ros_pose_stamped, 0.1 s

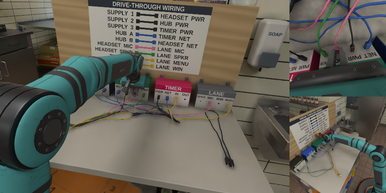R 844 -307 57, 46 -13 -88, 27 96 0, 12. Base. Camera -27 -227 490, 88 -14 -46, -12 -99 6
pose: {position: {x: 0.8443, y: -0.3072, z: 0.0568}, orientation: {x: 0.132, y: 0.960, z: -0.035, w: 0.242}}
gripper: {position: 0.0117}
base: {forward: 0.0000, left: 0.0000, turn_left: 0.000}

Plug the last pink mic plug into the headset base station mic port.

pose: {position: {x: 0.8529, y: -0.3096, z: 0.0573}, orientation: {x: 0.132, y: 0.959, z: -0.035, w: 0.250}}
gripper: {position: 0.0000}
base: {forward: -0.0001, left: 0.0000, turn_left: 0.000}
